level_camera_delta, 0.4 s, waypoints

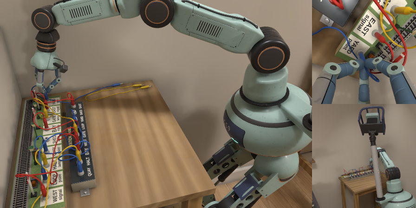R -389 526 887, -20 98 -9, -89 -22 -41, 1, tips 0 -8 145, 8 5 145, -7 5 146. Base. Camera 612, 0 55 83, 100 0 0

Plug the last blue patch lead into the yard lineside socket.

R500521500500500499499t500505498i491494495m509494495 B500500500
